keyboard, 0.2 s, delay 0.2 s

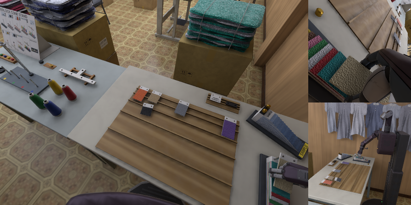R 486 594 76, 21 97 11, -89 14 44, 51, tips 12 5 104, 18 67 103, 5 70 105, -8 34 54, -18 33 48. Base. Head 15 54. Camera 1438, 0 81 59, 100 0 0

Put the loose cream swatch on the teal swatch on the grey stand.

> z30 thumb 0 -12 0 index 1 11 -1 middle 0 10 0
